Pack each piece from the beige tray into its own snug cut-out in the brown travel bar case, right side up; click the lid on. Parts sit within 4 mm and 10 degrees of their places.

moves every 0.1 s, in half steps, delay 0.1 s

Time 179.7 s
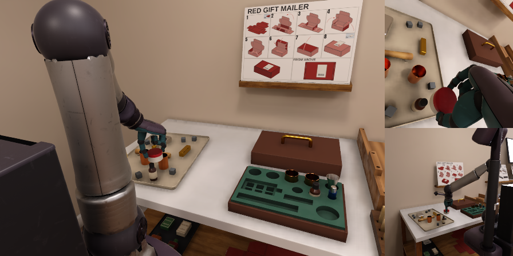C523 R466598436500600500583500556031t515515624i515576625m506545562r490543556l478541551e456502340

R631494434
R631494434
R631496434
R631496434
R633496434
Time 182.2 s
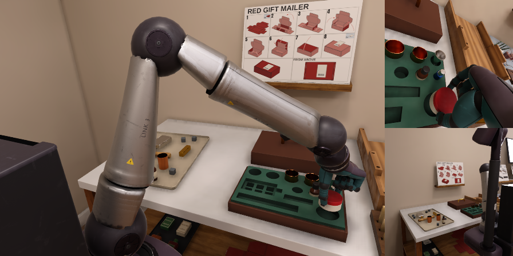C523 R581608380499600500583500556031t515515624i515576625m506545562r490543556l478541551e486510364

hold
hold
hold
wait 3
R496500501
hold
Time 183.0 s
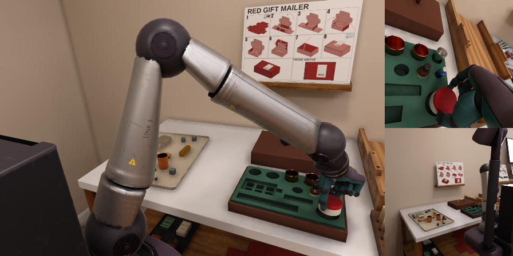C523 R581610380500600500583500556031t515515624i515576625m506545562r490543556l478541551e486510364

hold
R498498498
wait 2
R498502498
R498506500
R498510500
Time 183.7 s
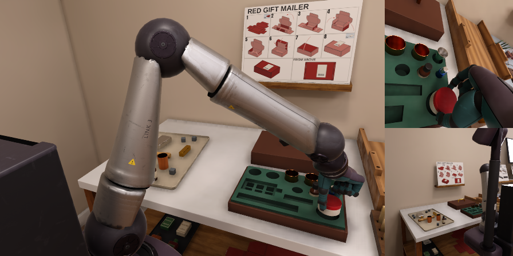C523 R580610380500600500583500556031t515515624i515576625m506545562r490543556l478541551e486510364

R500512500
R500516500
R498522498
R498526498
R498526498
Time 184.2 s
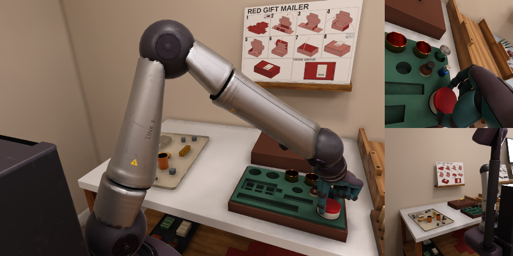C523 R580614380500600500583500556031t515515624i515576625m506545562r490543556l478541551e489511364

hold
R498510498
hold
hold
hold
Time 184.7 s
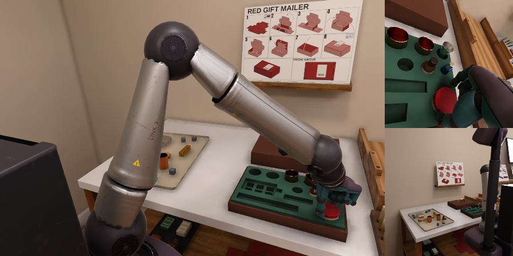C523 R580617380500600500583500556031t515515624i515576625m506545562r490543556l478541551e490511364

R500498500t501509499i501491499
R500496500t500503500i500497500
Rt500499500i500501500
Rt500497500i500503500
Rt500495500i500505500
Rt500493500i500508500m500499505r500498503l500499502
Rt500496500i500506500m500498507r500497504l501498506
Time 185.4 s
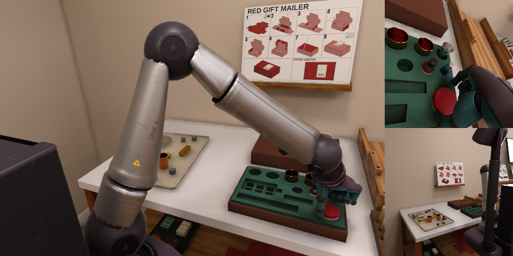C523 R581616380500600500583500556039t515509624i515582626m506545563r490542557l478541552e490511364

Rt500499500m500499508r500499505
Rm500500506r500499503l500499502
Rm500500505r500500502l500500502
R498492498r500500502
R498482498r500500502
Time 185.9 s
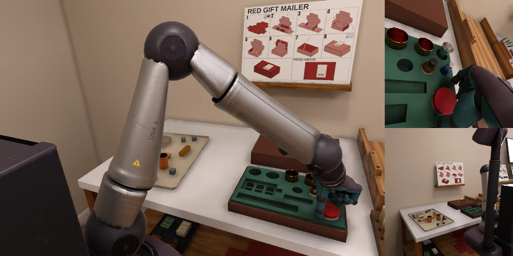C523 R581616380500600500583500556041t515508624i515585626m506543574r490541562l478539558e490511364

R495464503500504500500r500500502l500500502
R486446511500508500500r500500502
R470438531500514500500t500512500i500489500r500500502
R448440556500518500500r500500502
R427454580500524500500t500511500i500489500
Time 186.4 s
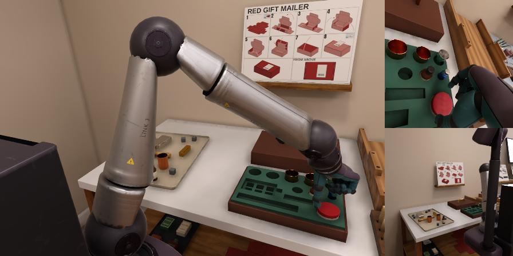C523 R577607384499600500586500551028t515517624i515577626m506543574r490540566l478539560e481508364

R414468595500526500500t500502500i500494500
R407482603500528500500t500502500e410488510
R405490605500528500500t500499500e419494513
R406494607500528500500t501504499i501494499m500500499r500500499l501500499e426498517
R404498610500528500500t500502500i500499500m500501500r500499500l501500500e425506534
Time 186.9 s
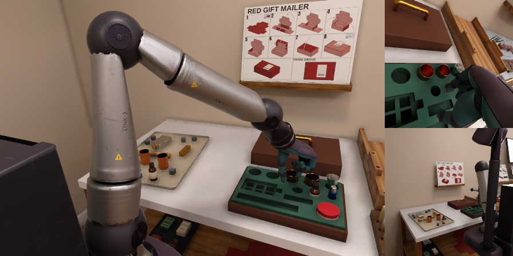C523 R559603404499600500594501534021t515521624i515571626m506543574r490540566l478539559e463506367

R404500610500530500500m500500501r500499500
R402500608500530500500m500500501r500500501
R402500608500530500500
R402498608500528500500
R404498608500528500500
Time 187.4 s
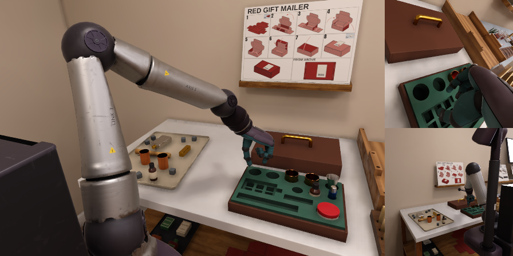C523 R540603426500600500599500515020t515522624i515571626m506543574r490540567l479539560e446511379

R404500608500528500500r500500499
R404500608500528500500
R404502608500528500500
R403500606500528500500
R403502606500528502500
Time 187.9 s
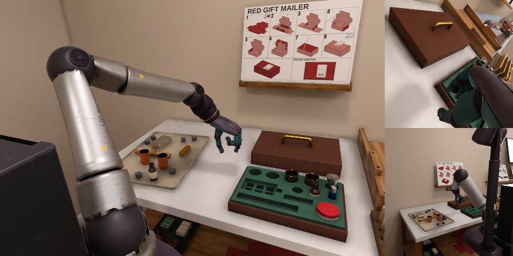C523 R521603448500600500600500495020t515522624i515571626m506543574r490540566l479539560e429522392

R403502606500528502500
R405502605500528502500
R405502605500528502500
R405504605500528500500
R405508605500528502500
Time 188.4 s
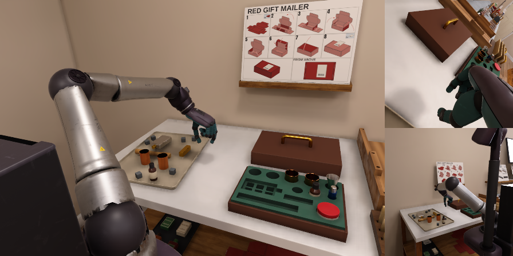C523 R501604470500600500597500475020t515522624i515571626m506543574r490540566l479539560e423535403

R407516603500528500500
R415528595500526502500
R427540580500524502500
R447550558500520502500
R468554535
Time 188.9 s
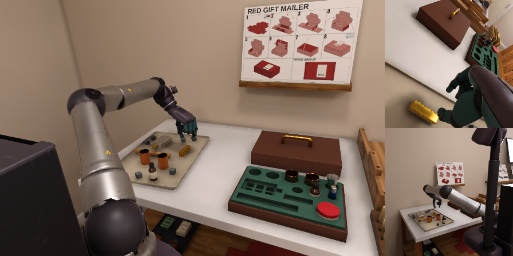C523 R485610488500600500591500459020t515522624i515571626m506543574r490540566l479539560e425551415

R487546515
R495534505
R500520500
hold
R502502498
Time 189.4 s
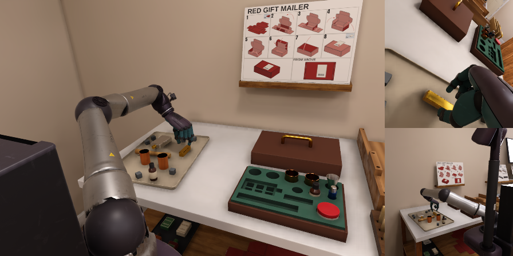C523 R483617491500600500590500456020t515522624i515571626m506543574r490540566l479539560e426555417

hold
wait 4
R503498495
hold
hold
hold
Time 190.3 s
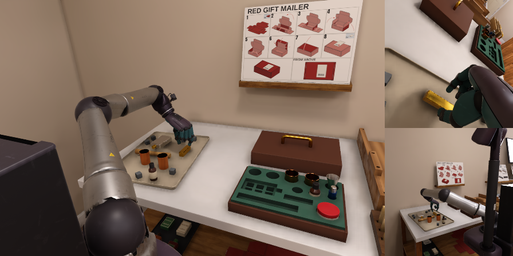C523 R483617490500600500590500456020t515522624i515571626m506543574r490540566l479539560e426555417

hold
R501506496
R499514496500502500500
R499524494
R499528494
R499528496
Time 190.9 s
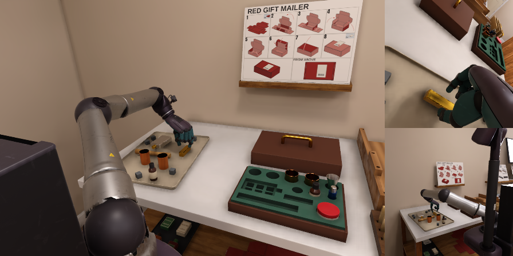C523 R483620490500600500590500456020t515522624i515571626m506543574r490540566l479539560e425556417

R501524496t500505500i500493500
R502518498
R502510498t500505500i500493500
R500504498t500505500i501493500
Rt500505500i501493500
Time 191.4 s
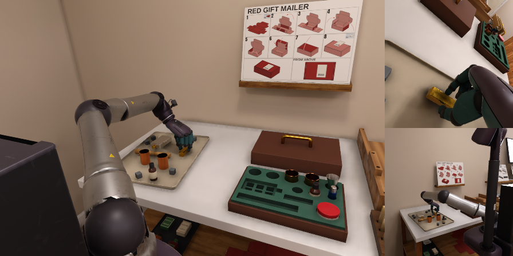C523 R483624490500600500590500455010t515528625i515563626m506543574r490540566l479539560e425557418

Rt500505500
Rt500503499i500494498
Rt500507497i501490496m500500498r500501498l500500498
Rt501512496i502487495m500500497r500500497
Rm500500497r500500497l500500497
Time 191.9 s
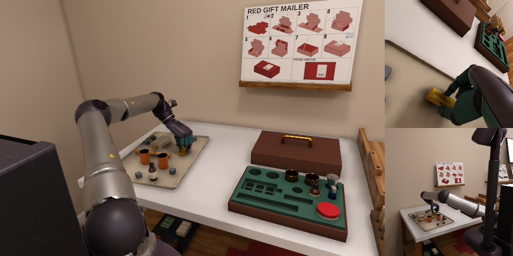C523 R483624490500600500590500456008t515528624i516559625m506543573r490540564l479539558e425558418

Ri502490497m500500497r500500497
R502490498m500500497r500500497l501501498
R502478498m500500497r500500497l501501498
R505456493502498500500e496486493
R510430488502490500500i501489496m500500497r500500497l500500498
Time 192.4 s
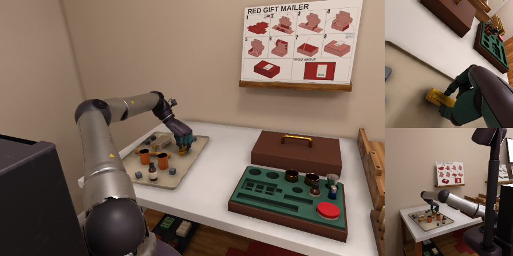C523 R483621490500600500590500456008t515529624i516560626m506544568r490540560l479540555e425556417

R523414471500480500500
R541410451500468500500m500500497r500501498l500500498
R564422425500460500500
R581442406500454500500m500500497r499501499l500501498
R590460394500452500500
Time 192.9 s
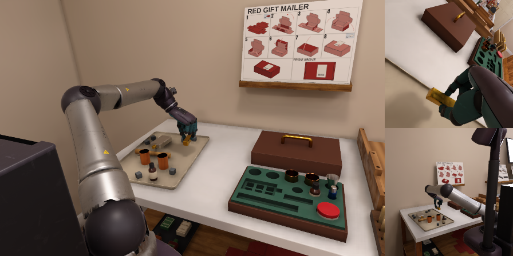C523 R492606480499600500597501475008t515529624i516560625m507544565r490541557l479541552e422541407

R595476388500450498500m500501498r499501499
R597486386500450498500
R597492384500450498500
R598494384502450500500r500502499l500501500
R598496384502450500500
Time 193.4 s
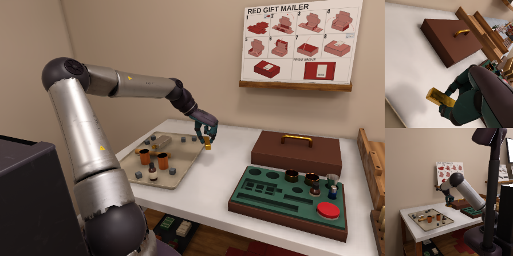C523 R511602458499600500600501510008t515529624i516560625m507545563r490542556l478542551e428522390

R598496384502450500500
R597496384500450498500
R597496386500450498500
R597496386500450500500e608450402
R594494391502452500500e596464413
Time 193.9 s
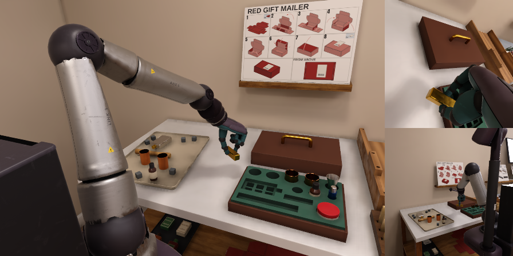C523 R530602436499600500590501543008t515529624i516560625m507545563r490543556l478542551e448507371

R587492398502456500500e580476430
R581492406502458498500e564486446
R577494410500460498500
R577496410500460498500
R581496408502458498500
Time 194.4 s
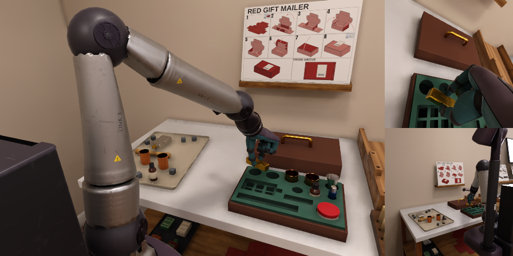C523 R547602417499600500574501567008t515529624i516560625m507545563r490543556l478542551e463504360

R588502400502454498500
R589510398502454498500
R584522403502454498500
R569534418502462500500
R547544443502472500500
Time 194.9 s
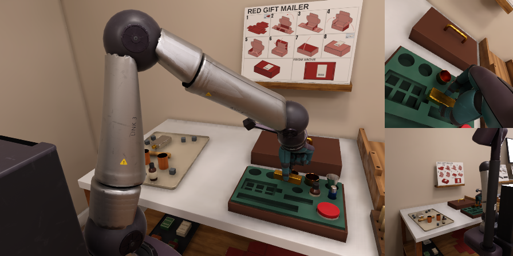C523 R563604398499600500551500586008t515529624i516560625m507545563r490543556l478542551e478507362

R526546466502482500500
R511538483
R503524493
R500512498
hold
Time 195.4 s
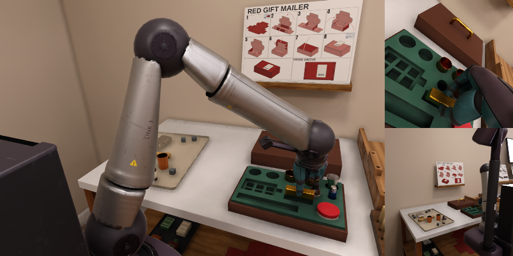C523 R567611394499600501544500590008t515529624i516560625m507545563r490543556l478542551e486510364

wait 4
R498498498
hold
R496500499
hold
hold
hold
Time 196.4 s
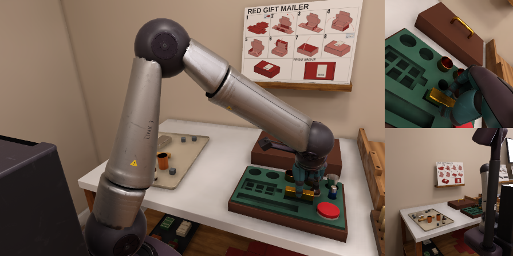C523 R567612394499600501544500590008t515529624i516560625m507545563r490543556l478542551e486510364

R500502500500502500500
R500506502500504500500
R500510502
R500512502500504500500
R500514500
R500516498
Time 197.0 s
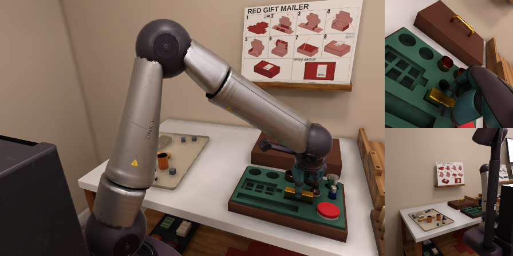C523 R567614395499600501546500589008t515529624i516560625m507545563r490543556l478542551e487510364

R498518498
R498516498
R498512498
hold
hold
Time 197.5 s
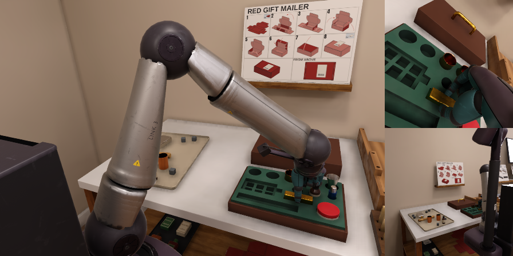C523 R567617395499600501546500589008t515529624i516560625m507545563r490543556l478542551e488511365

hold
R500498498t501506499i501495499
Rt500499500i500499500
Rt500498500i500502500
Rt500496500i499504500
Rt500494500i499510500m500500502r500499502l500499501
Rt500495500m500497504r500498506l501498505
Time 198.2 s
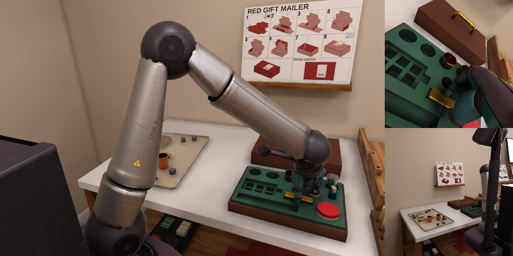C523 R567617395499600501546500589013t515525624i515563626m507545563r490543556l478542551e488511365

Rt500499500m500499507r500499504l500499503
Rt500502500m500500506r500497504l501498505
Rt500502500i501500500m500500503r500498504l501499504
Ri500499500m500500502r500499505
R498492498m500500502l500500502
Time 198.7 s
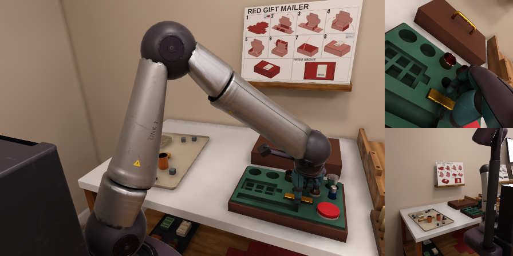C523 R567617395499600501546500589018t515524624i515571626m507543570r490540563l479539558e488511365

R498478498m500501503
R489462504m500500502
R474448514m499500502
R447448529500498500500t500499500i500501500
R418454548500496500500
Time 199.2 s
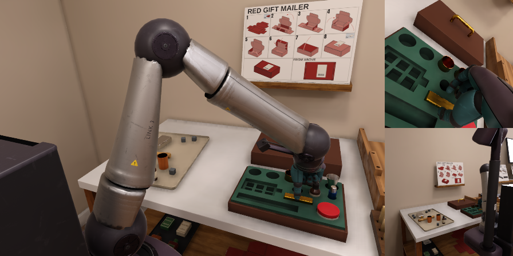C523 R565611396499600501546500589018t515524624i515570626m506543573r490540566l478539559e482508363

R394466561500494500500
R379478568500494500500
R374488571
R372494573500496500500m500500501
R372498573500494500500
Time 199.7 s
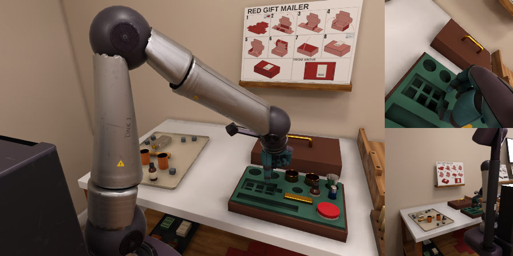C523 R544606408500600500544500590019t515523624i515571626m506543574r490540566l478539559e466504355

R370500574
R370502574500494500500
R370500574
R372500573500494500500
R372500573
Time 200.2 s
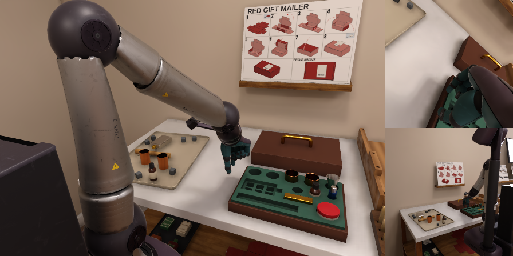C523 R518606424500600500541500591019t515523624i515571626m506543574r490540566l478539559e458502347

R372500573502494500500
R372502573
R372504573502494502500
R372508573
R378514570500496502500
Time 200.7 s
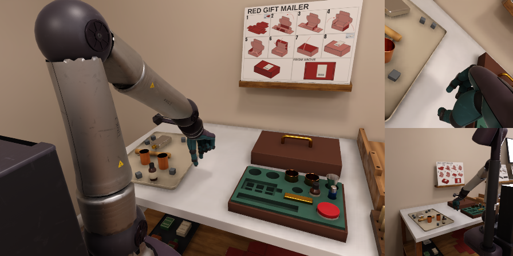C523 R493607438500600500537500593019t515523624i515571626m506543574r490540566l478539559e457502347

R389524564500496502500
R411534551e482506559
R438546535
R463546520
R483538508
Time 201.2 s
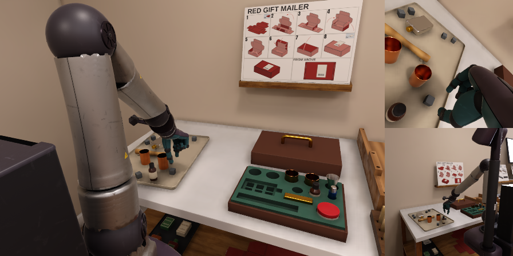C523 R473613450500600500535500594019t515523624i515571626m506543574r490540566l478539559e454503358

R496524501
hold
hold
hold
hold
